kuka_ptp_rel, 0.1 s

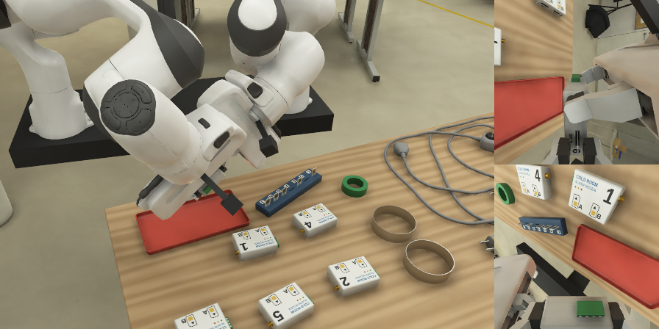R joints 9 51 21 65 17 83 -5, 674 1 147, -45 38 -81, 31 -78 -54, 55. L joints 51 19 -25 120 106 38 -43, 620 25 165, 34 -76 -55, 11 -55 83, 12. Camera 1254 -74 610, -78 20 -59, 23 97 1

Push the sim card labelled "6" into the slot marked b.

R: PTP_REL {A1 -0.03, A2 0.05, A3 -0.01, A4 -0.06, A5 0.01, A6 0.03, A7 -0.03}
R: GRIP(44.8)
L: PTP_REL {A1 -0.17, A2 -0.40, A3 -0.11, A4 0.64, A5 -0.07, A6 0.02, A7 -0.54}
